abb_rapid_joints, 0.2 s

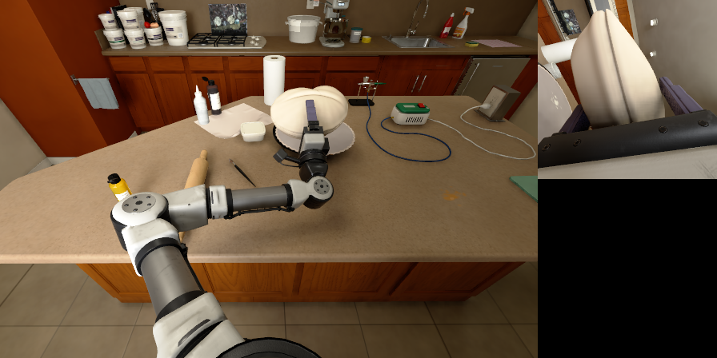R joints -45 87 99 120 31 -81 -11, 848 -106 1173, 93 2 37, -37 0 93, 93. Torso joints 681. Base. Head 0 42. Camera 256 -1 1479, 74 0 -67, 0 -100 0
MoveAbsJ [-44.7,86.7,99.2,120.2,31.3,-80.9,-11.1], vmax, fine, tool0;
g_MoveTo 93.2;
Set_torso [681.4];
Set_base [0.0,0.0,0.0];
Set_head [0.0,42.0];

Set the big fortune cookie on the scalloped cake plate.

MoveAbsJ [-44.6,86.6,99.3,119.9,32.0,-81.0,-11.4], vmax, fine, tool0;
g_MoveTo 90.4;
Set_base [-1.7,1.0,0.0];
